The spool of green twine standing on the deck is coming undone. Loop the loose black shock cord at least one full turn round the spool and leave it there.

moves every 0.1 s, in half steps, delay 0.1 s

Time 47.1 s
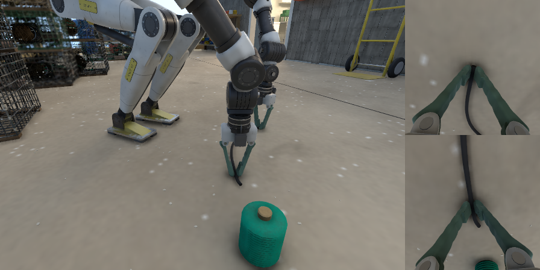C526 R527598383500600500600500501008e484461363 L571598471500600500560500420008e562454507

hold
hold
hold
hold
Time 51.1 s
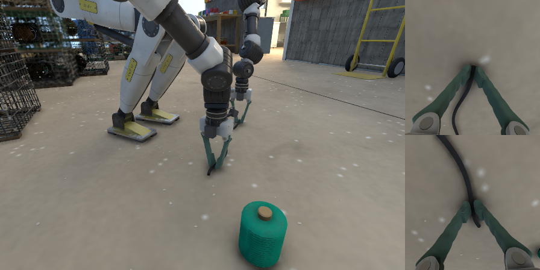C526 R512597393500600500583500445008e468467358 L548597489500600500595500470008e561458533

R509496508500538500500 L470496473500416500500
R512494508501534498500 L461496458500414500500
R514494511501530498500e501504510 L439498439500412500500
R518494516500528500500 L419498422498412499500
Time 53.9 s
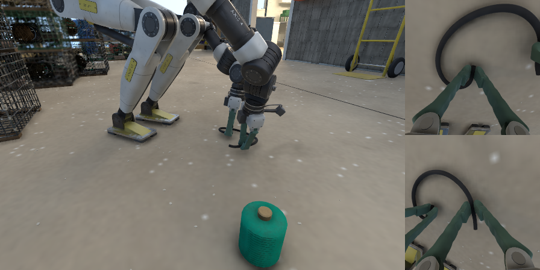C526 R540592417494596527519528406008e493462388 L530595448484598493481490402008e496478510

R513494513509504501500e527482520 L524498492498412506500e489502502
R510492511511504502500e516488505 L525498490496414507500e488502504
R507494504511506502500 L524498485497418505500e493502503
R506492502512508500500 L525498483497424505500e499502502
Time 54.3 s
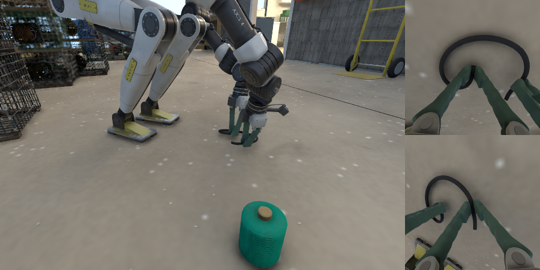C526 R543590419494594534516535408008e498459391 L535594446487598482544489411008e494478510

R511490498512508496500 L527498480496428507500e502500497
R516486494513508494500 L530498476493430507500e505500496
R516486494515510495500e486508477 L529498473492436505500e506500494
R514486493512510496500e482510479 L527500477493446503500e506500494
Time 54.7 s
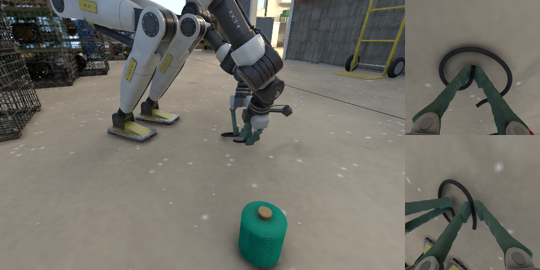C526 R545588419498591541512541410008e498459388 L540594442493597475580490441008e495478510

R510490495509506497500e485510486 L519500481495462504500e506500494
R508494495507502497500e489508491 L512500489496476502500e502500497
Re493504496 L505498496497488501500
L503500499500496500500
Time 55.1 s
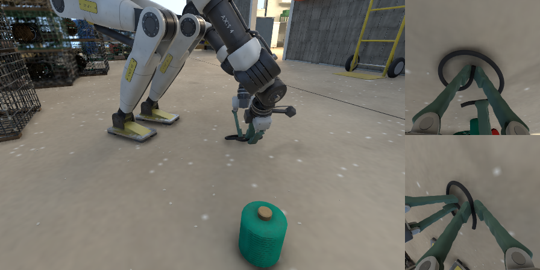C526 R547586418502587549509548413008e495461385 L545594438500595470595490469008e496478509

hold
L500500500
R500500500500502500500
hold
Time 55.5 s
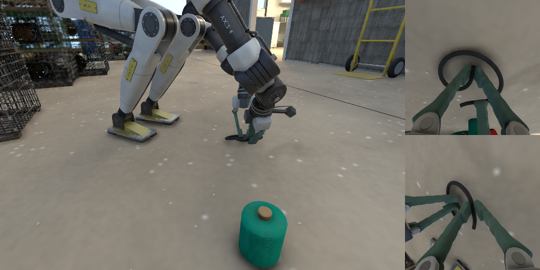C526 R547586418502587548509548413008e495461384 L545594438500595470595491470008e496478509

hold
hold
hold
hold
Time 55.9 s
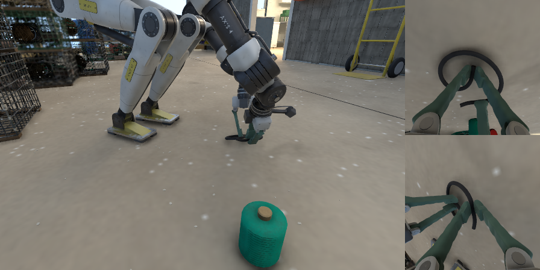C526 R547586418503587548508548413008e494461384 L545594438500595470595491469008e495478509

hold
hold
hold
hold
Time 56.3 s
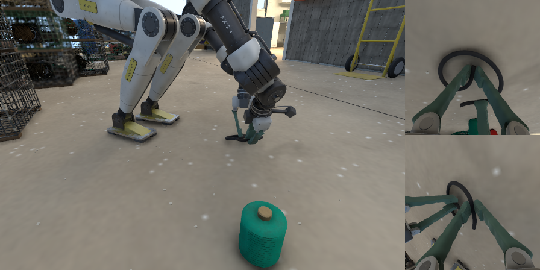C526 R547586418503587548508548413008e494461384 L545594438500595470595491469008e495478509

hold
hold
hold
hold
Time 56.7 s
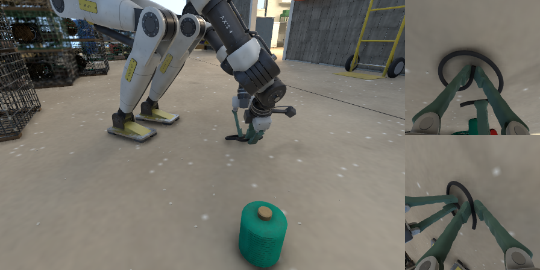C526 R547586418503587548508548413008e494461384 L545594438500595470595491469008e495478509

hold
hold
hold
hold
